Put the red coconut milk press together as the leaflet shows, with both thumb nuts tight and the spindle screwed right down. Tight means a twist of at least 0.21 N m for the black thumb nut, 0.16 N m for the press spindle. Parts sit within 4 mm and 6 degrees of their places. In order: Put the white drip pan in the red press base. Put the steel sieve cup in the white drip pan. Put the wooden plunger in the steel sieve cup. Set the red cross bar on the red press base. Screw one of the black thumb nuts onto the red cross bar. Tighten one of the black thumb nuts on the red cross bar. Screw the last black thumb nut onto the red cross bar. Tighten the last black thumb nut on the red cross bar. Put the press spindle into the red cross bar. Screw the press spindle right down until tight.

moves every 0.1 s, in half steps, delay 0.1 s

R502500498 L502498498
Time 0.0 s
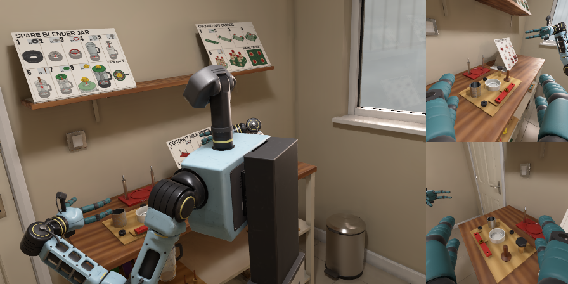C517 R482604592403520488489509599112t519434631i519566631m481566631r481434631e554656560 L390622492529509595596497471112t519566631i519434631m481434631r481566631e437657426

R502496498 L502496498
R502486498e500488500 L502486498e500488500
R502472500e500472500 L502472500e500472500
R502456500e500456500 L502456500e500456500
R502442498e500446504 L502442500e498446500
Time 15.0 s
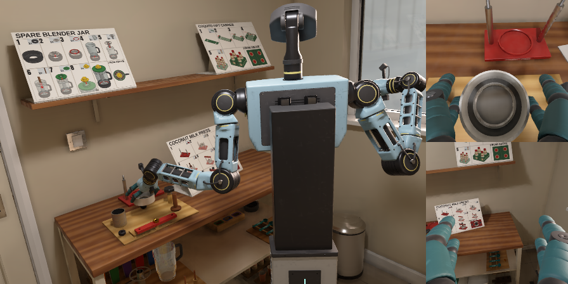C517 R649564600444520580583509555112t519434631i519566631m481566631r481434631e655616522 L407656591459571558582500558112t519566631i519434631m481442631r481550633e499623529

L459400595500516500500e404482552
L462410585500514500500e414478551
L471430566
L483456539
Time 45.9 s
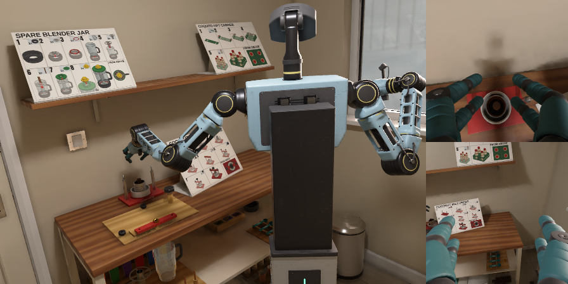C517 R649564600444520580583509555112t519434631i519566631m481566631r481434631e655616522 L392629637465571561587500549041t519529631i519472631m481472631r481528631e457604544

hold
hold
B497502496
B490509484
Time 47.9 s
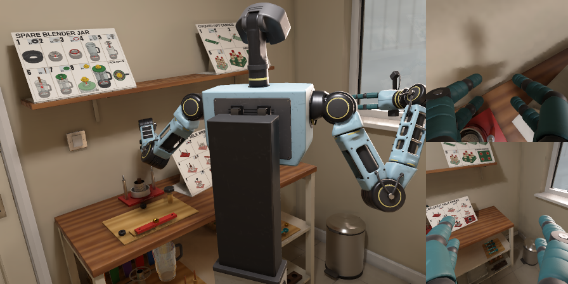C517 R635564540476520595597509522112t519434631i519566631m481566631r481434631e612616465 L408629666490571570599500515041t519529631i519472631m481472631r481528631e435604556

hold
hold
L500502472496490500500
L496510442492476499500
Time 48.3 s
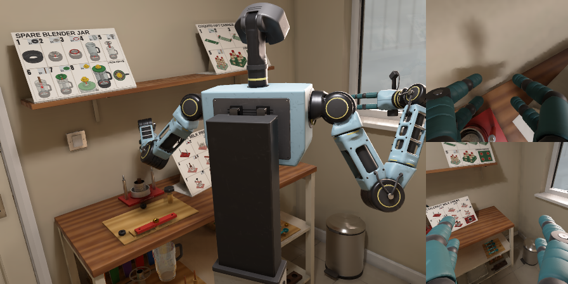C517 R635564540476520595597509522112t519434631i519566631m481566631r481434631e612616464 L408629666489571570599500515041t519529631i519472631m481472631r481528631e435604556

L487518407484454495500
L479522385477436492500
L474524376473422486500e494502446
L474524376473414482500e472480452
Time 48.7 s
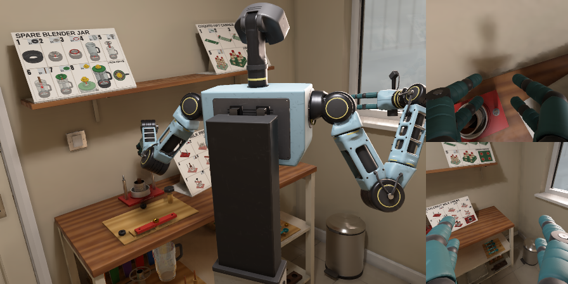C517 R634564540476520595597509522112t519434631i519566631m481566631r481434631e612616464 L405632652476577559592500538041t519529631i519472631m481472631r481528631e436607549

L479524379472410480500e459464459
L485524381474408478500e455458465
L495524376476408474500e459456465
L506522371480408471500e465458457
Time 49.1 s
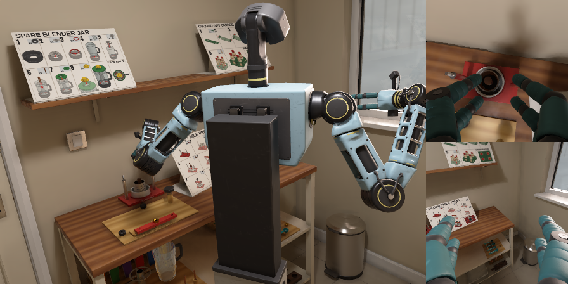C517 R634564540476520595597509522112t519434631i519566631m481566631r481434631e612616464 L401636632463587532563499577041t519529631i519472631m481472631r481528631e431603541

L522520364484408469500e470458444
L533520357488410469500e481466429
L543520354492414469500e500480416
L551520352496420468500
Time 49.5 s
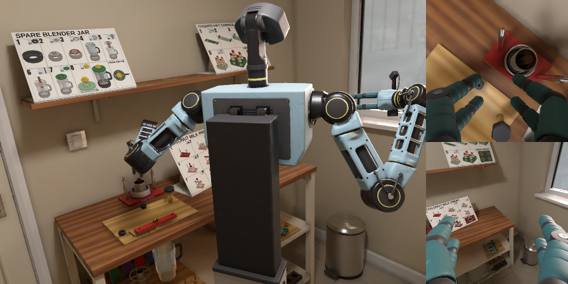C517 R634564540476520595597509522112t519434631i519566631m481566631r481434631e612616464 L404640610469595508518498598041t519529631i519472631m481472631r481528631e426597532

L557522353498426470500
L561526355500430474500
L563530357502434476500
L563536359504438478500
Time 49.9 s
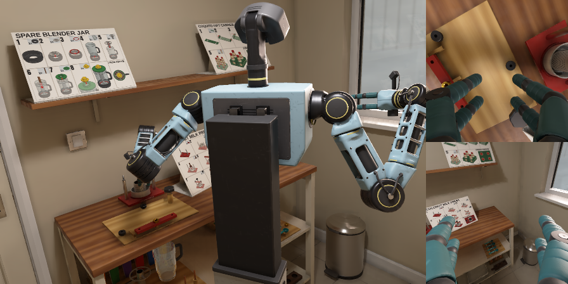C517 R634564540476520595597509522112t519434631i519566631m481566631r481434631e612616464 L414645584485599497473498596041t519529631i519472631m481472631r481528631e436600511

L564544361506442479500
L562554367507448481500e628502396
L556564387507454483500e622500418
L546570416505462486500e602500446
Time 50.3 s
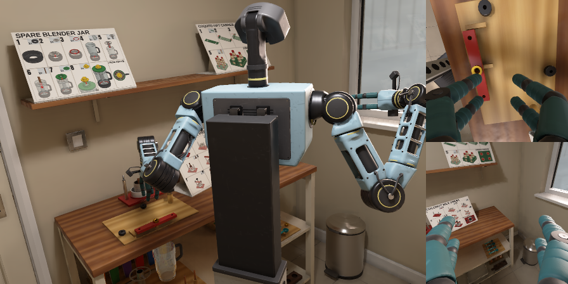C517 R634564540476520595597509522112t519434631i519566631m481566631r481434631e612616464 L422651564495600498448499586041t519529631i519472631m481472631r481528631e450601496

L528554450e566500471
Le533500487
L503512492500496498500
hold
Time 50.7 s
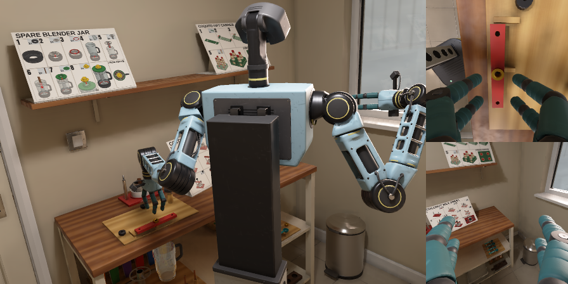C517 R635564540476520595597509522112t519434631i519566631m481566631r481434631e612616464 L427659556500600500438500578041t519529631i519472631m481472631r481528631e463601489

hold
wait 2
L500500502
L498502504
hold
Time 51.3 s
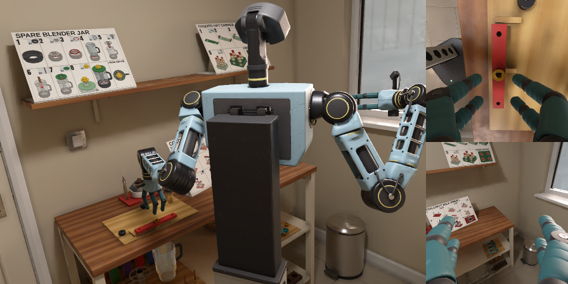C517 R635564540476520595597509522112t519434631i519566631m481566631r481434631e612616464 L427659556500600500437500578041t519529631i519472631m481472631r481528631e463601489

L498502504
hold
hold
hold
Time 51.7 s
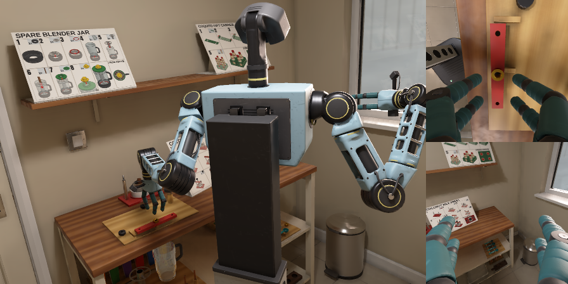C517 R635564540476520595597509522112t519434631i519566631m481566631r481434631e612616464 L427660556500600500437500578041t519529631i519472631m481472631r481528631e463601490

L498526500
L496552500
L494572500
L496576500
L498566502
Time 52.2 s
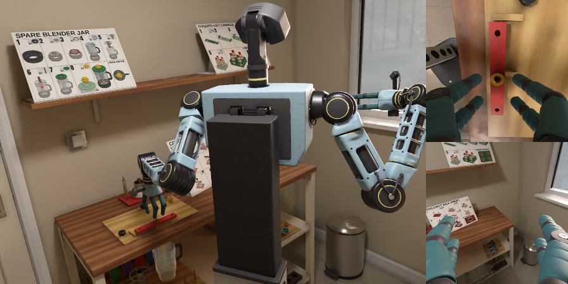C517 R635564540476520595597509522112t519434631i519566631m481566631r481434631e612616464 L426666556500600500437500578041t519529631i519472631m481472631r481528631e463603491

L500552500
L500532502
hold
L500506500
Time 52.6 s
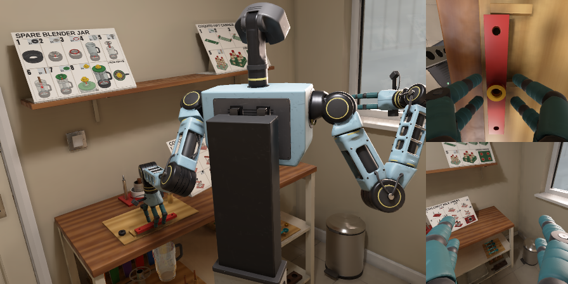C517 R635564540476520595597509522112t519434631i519566631m481566631r481434631e612616464 L426675556500600500437500578041t519529631i519472631m481472631r481528631e464604492

hold
hold
hold
Lt500488500i500512500m500511500r500489500
Lt500497500i500504500m500505499r500496500
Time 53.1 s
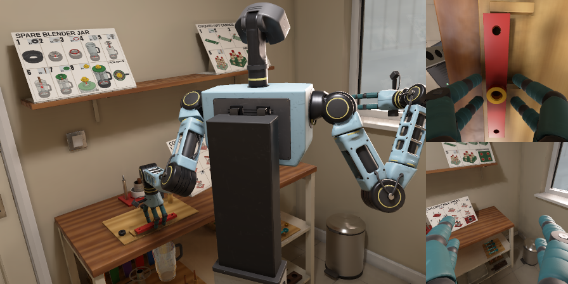C517 R635564540476520595597509522112t519434631i519566631m481566631r481434631e612616464 L426676556500600500437500578040t519528631i519472631m481472631r481528631e464605493

Lt500493498i500511498m500512497r500489498
Lt500495500i500505500m500506500r500495500
Lt500496500m500499500
Lt500501500i500501500m500501500r500498500
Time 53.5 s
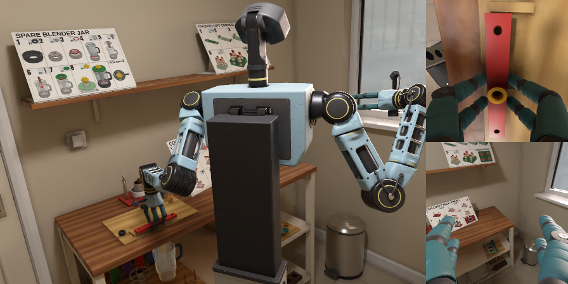C517 R635564540476520595597509522112t519434631i519566631m481566631r481434631e612616464 L426676556500600500437500578025t519521631i519480631m481480631r481521631e464605493

Lt500496498i500510497m500510497r500491497
Lt500491496i500517493m500518493r500484494
Lt500489496i500519492m500520492r500482493
hold
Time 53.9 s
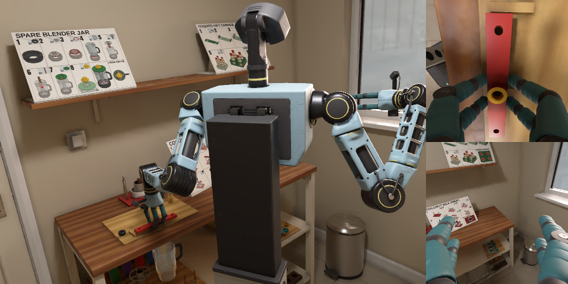C517 R635564540476520595597509522112t519434631i519566631m481566631r481434631e612616464 L426676556500600500437500578023t519520630i519481631m481481630r481520631e464605492

Li500517493m500518493r500482493
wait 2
L495472508
L488444521
L470422554
L453414588e426520560
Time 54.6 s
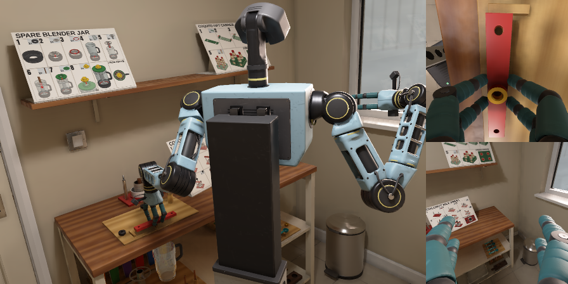C517 R635564540476520595597509522112t519434631i519566631m481566631r481434631e612616464 L425673557500600500437500578023t519520630i519481630m481481630r481520631e463604493

L437418615500500500500e405524592
L428422632e384506605
L424430638e378490616
L422432640e375466618
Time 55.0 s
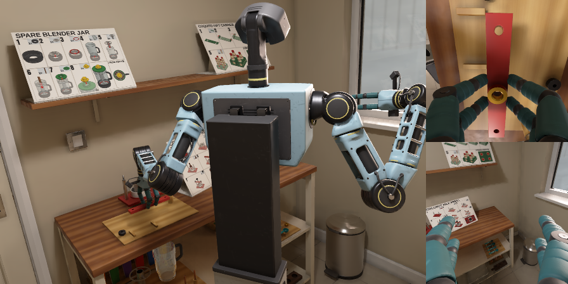C517 R635564540476520595597509522112t519434631i519566631m481566631r481434631e612616464 L417660573500600500437500578023t519520630i519481630m481481630r481520631e449607504

L422436640500498502500e391460627
L425436642
L425438642
L426438640
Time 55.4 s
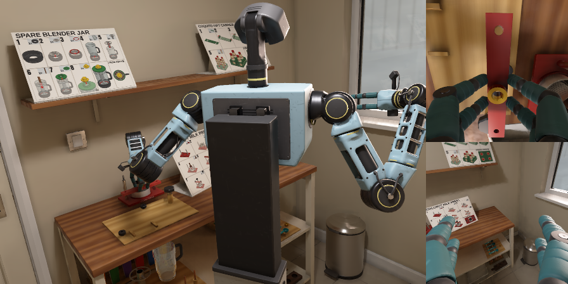C517 R634564540476520595597509522112t519434631i519566631m481566631r481434631e612616465 L405650596500600499437501578023t519520630i519481630m481481630r481520631e431602525

L430442628
L440450611
L459464571
L479478536
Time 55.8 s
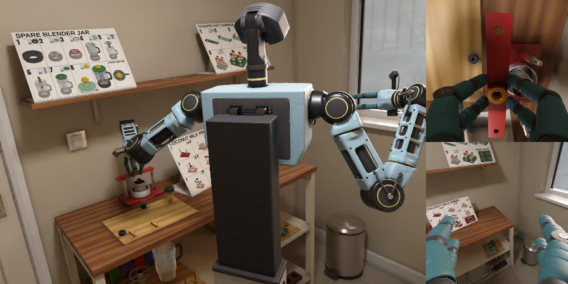C517 R634564540476520595597509522112t519434631i519566631m481566631r481434631e612616464 L394641618501600499437502577023t519520630i519481630m481481630r481520631e423592548

L493490511
hold
L500498498502500502500
hold
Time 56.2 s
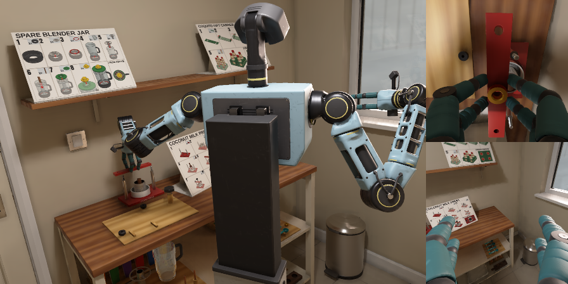C517 R634564540476520595597509522112t519434631i519566631m481566631r481434631e612616464 L391639623500600499437500577023t519520630i519481630m481481630r481520631e423589553

L503500508
L506502524502498500500
L509508541
L510512555504498502500
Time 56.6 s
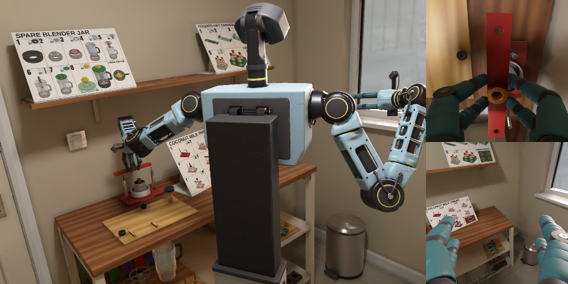C517 R634564540476520595597509522112t519434631i519566631m481566631r481434631e612616464 L391639624500600500436500577023t519520630i519481630m481481630r481520631e423589554

L510516557504498502500
L510518547
L506514532
hold
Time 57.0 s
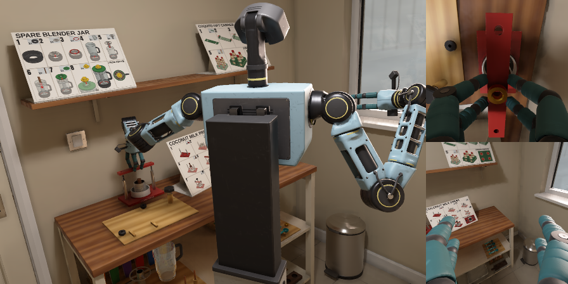C517 R634564540476520595597509522112t519434631i519566631m481566631r481434631e612616464 L393642633499600501435499576023t519520630i519481630m481481630r481520631e424586562

hold
L502498498
hold
hold
hold
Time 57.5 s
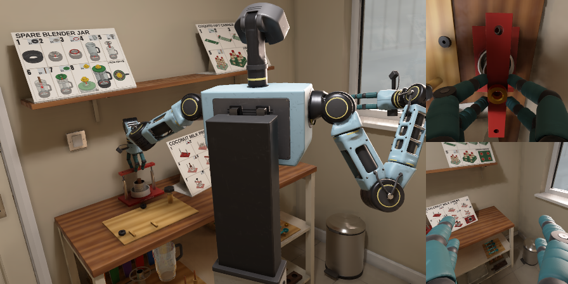C517 R634564540476520595597509522112t519434631i519566631m481566631r481434631e612616464 L393644635499600502435498576023t519520630i519481630m481481630r481520631e425586564

hold
L502496496
L504494494
hold
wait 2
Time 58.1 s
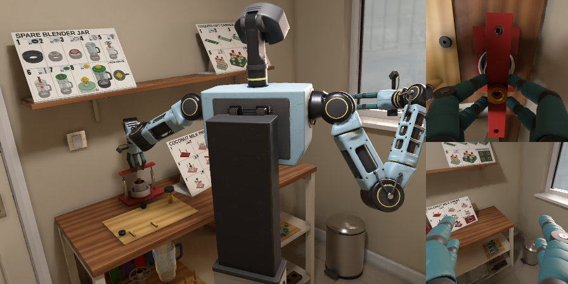C517 R634564540476520595597509522112t519434631i519566631m481566631r481434631e612616464 L393644635499600502435498576023t519520630i519481630m481481630r481520631e425586564

hold
L502500498
L500504498
L500508500
L500510500
L502510498
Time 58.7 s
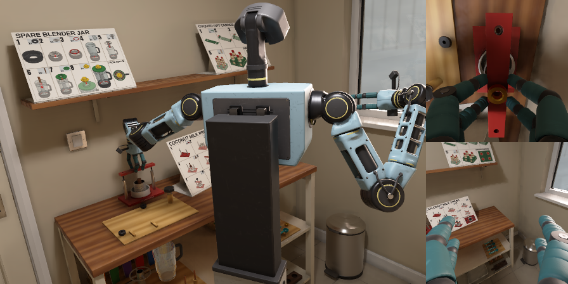C517 R634564540476520595597509522112t519434631i519566631m481566631r481434631e612616464 L393645635499600502435498576023t519520630i519481630m481481630r481520631e425586564

L502512498
L502512498
L502512498
L502512498
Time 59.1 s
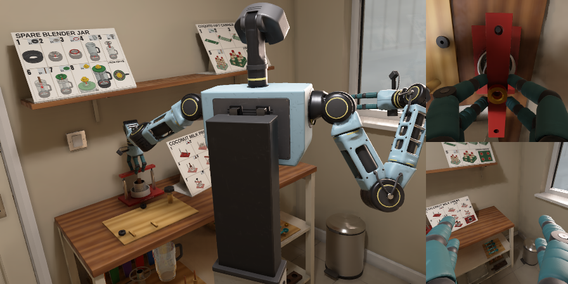C517 R634564540476520595597509522112t519434631i519566631m481566631r481434631e612616464 L393647635499600502435498576023t519520630i519481630m481481630r481520631e425586564

L502512498
L502512498
L502512498
L502510498
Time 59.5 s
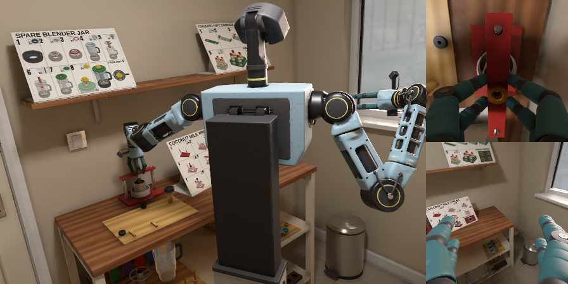C517 R634564540476520595597509522112t519434631i519566631m481566631r481434631e612616464 L393649635499600502435498576023t519520630i519481630m481481630r481520631e426587565

L502510498
L502508498
L502506498
L502496498
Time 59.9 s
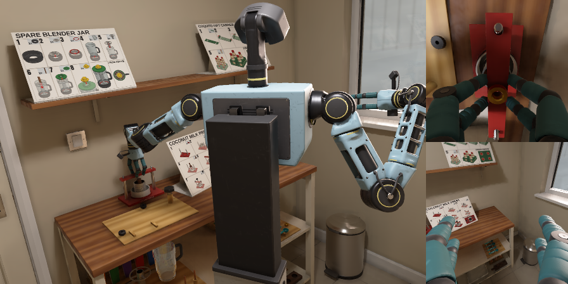C517 R634564540476520595597509522112t519434631i519566631m481566631r481434631e612616464 L393651635499600502435498576022t519520630i519482630m481481630r481520631e426587565

Lt500490497i500516494r500481492
hold
hold
hold
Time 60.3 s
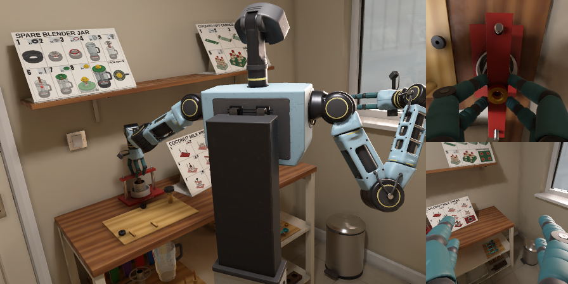C517 R634564540476520595597509522112t519434631i519566631m481566631r481434631e612616464 L393651635499600502435498576023t519520630i519482630m481481630r481520630e426587565

hold
L502498498t500495499i500509497m500510497r500489496
Lt500499500i500501500m500501500r500499500
Lt500502500i500498500m500498500r500502500
Lt500504500i500496500m500496500r500504500
Lt500506500i500492500m500493500r500506500
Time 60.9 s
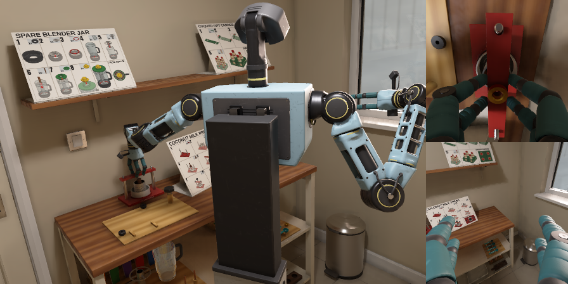C517 R634564540476520595597509522112t519434631i519566631m481566631r481434631e612616464 L393651635499600502435498576026t519522630i519480631m481480631r481522631e426587565

Lt500507500i500492500m500492500r500506500
L500498498t500504500m500494500
hold
hold
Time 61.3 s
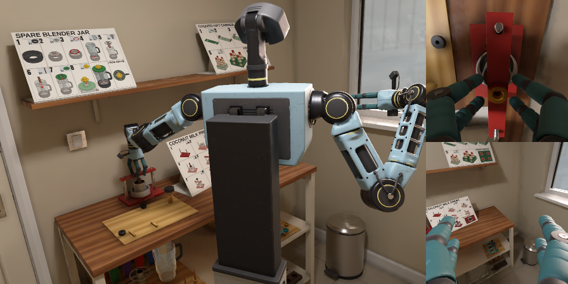C517 R634564540476520595597509522112t519434631i519566631m481566631r481434631e612616464 L393651635499600502435498576040t519529630i519473631m481473631r481527631e426587565

hold
L502468498
L503440490500498500500
L504434450500486498500t500500501
L506450399500472498500e486534397
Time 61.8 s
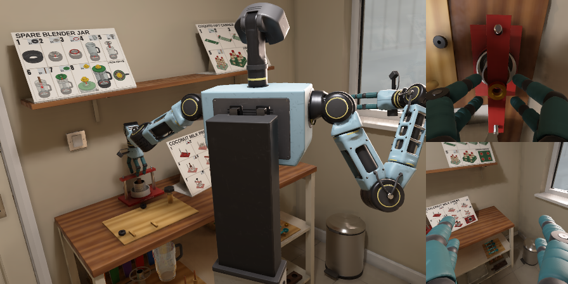C517 R634564540476520595597509522112t519434631i519566631m481566631r481434631e612616464 L393647635499600502435498576041t519529630i519471631m481471631r481528631e425586564

L503478355500458498500e502558363
L499500330498446500500e519566352
L498516322498436500500
L500528321496428498500
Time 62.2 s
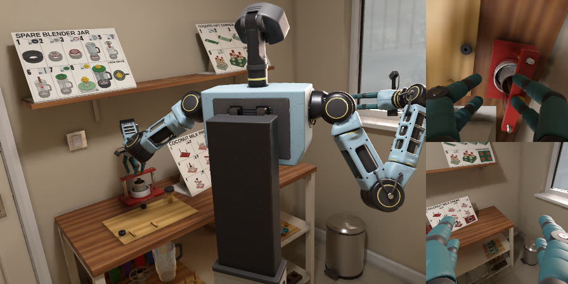C517 R634564540476520595597509522112t519434631i519566631m481566631r481434631e612616464 L394642617500600503422498563041t519529631i519471631m481471631r481528631e424594545

L503534325496424498500
L505538325496422496500
L505540327496422498500
L505540325496424498500e586528393
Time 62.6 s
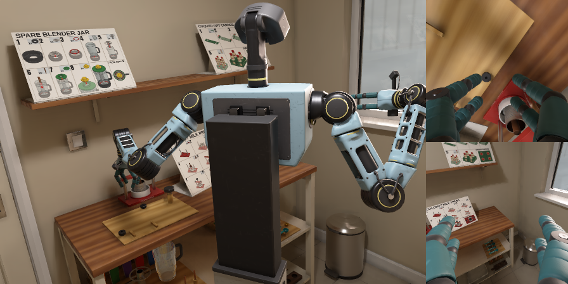C517 R634564540476520595597509522112t519434631i519566631m481566631r481434631e612616464 L393648586499600502402499522041t519529631i519471631m481471631r481528631e435603518

L505540327498430498500e591520403
L507540329498436498500e592512413
L506536343498446498500e583504425
L506532363496458498500
